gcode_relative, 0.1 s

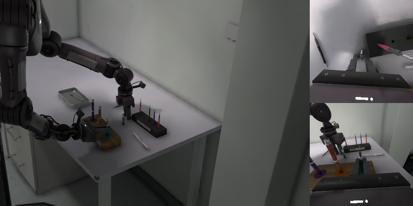R 374 30 75, 92 33 -21, 34 -94 0, 9. L 494 230 13, 10 1 -100, 15 -99 0, 25. Base. Camera 204 -1386 998, 22 85 -48, 97 -22 6

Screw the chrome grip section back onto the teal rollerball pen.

T1 G91 G1 X0.0 Y0.0 Z0.0 A0.0 B0.0 C0.0 S0.1
T2 G91 G1 X-1.0 Y-0.6 Z0.3 A0.0 B0.0 C0.0 S0.0
